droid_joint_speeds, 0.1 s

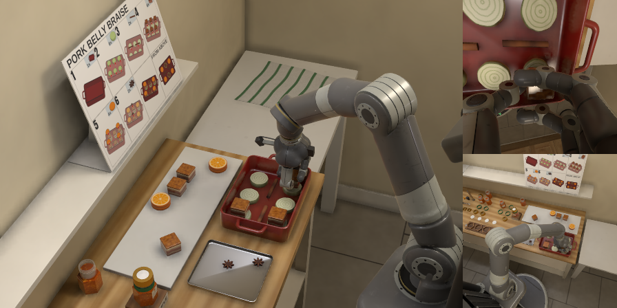R joints -12 20 -27 113 -17 48 50, 549 -157 74, 7 -23 -97, 30 -92 24, 41, tips 0 -32 176, 30 -21 141, 0 32 182, -30 -21 141. Torso joints 676. Base. Camera -219 1076 1376, 48 -59 -65, -78 -62 -1

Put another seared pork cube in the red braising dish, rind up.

[0.03, 0.08, 0.02, 0.05, 0.08, -0.16, 0.03, 0.83, 0.000, 0.000, 0.000, 0.000, 0.000, 0.000, 0.000, 0.000, 0.000, 0.000, 0.000, 0.000, 0.000, 0.000, 0.000, 0.00]
